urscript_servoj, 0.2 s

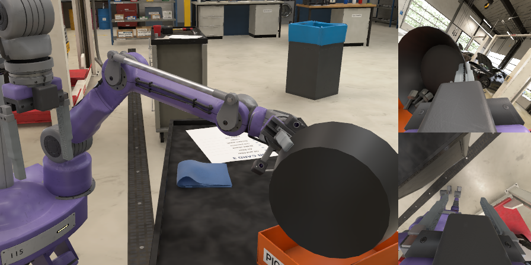R joints 0 -3 66 0 82 0, 380 -177 1163, 0 0 -100, 0 -100 0, 80. L joints 6 39 93 107 69 -67, 719 46 1191, 49 -85 21, -75 -29 59, 2. Torso joints 276. Camera 956 -531 1448, -55 76 -35, 81 59 -1
servoj([0.0001, -0.0535, 1.1492, 0.0002, 1.4243, -0.0001]) # right
rq_move(0) # right
servoj([0.1117, 0.6819, 1.6296, 1.8724, 1.2043, -1.1660]) # left
rq_move(247) # left
set_torso([0.276])

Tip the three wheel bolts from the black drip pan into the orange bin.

servoj([0.1210, 0.6942, 1.6602, 1.9291, 1.2218, -1.1624]) # left
rq_move(255) # left
